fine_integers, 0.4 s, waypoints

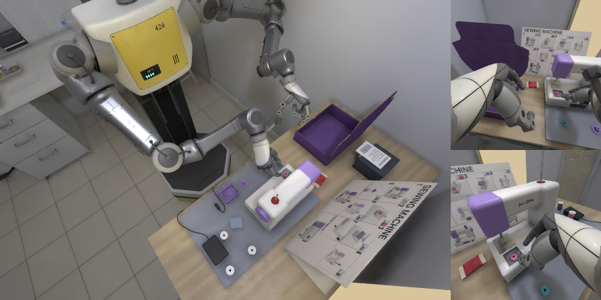R 616 157 111, 47 36 -80, 61 -80 0, 12, tips 15 31 134, 17 70 135, 6 47 80, -11 43 71. L 514 311 195, 24 -53 -81, -91 -42 1, 37, tips 13 -14 127, 16 -88 129, 7 -47 80, -11 -43 71. Base. Camera 805 -187 901, -44 26 -86, 62 78 -8
61587,15677,11149,-26587,-8974,-8765,1174,1527,3051,13399,1682,7038,13504,649,4652,7964,-1083,4346,7097,51351,31129,19478,22819,-14527,7358,3743,1322,-1374,12676,1602,-8767,12888,694,-4707,7994,-1065,-4341,7142,0,0,0

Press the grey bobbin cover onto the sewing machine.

60155,2346,12608,-24249,-14609,-6373,1693,1425,2735,13398,1579,7430,13503,634,4661,7952,-1083,4329,7074,55569,17150,19632,24894,-12437,7616,3750,1261,-1379,12765,1604,-8786,12891,683,-4711,8035,-1066,-4300,7177,-1,0,3
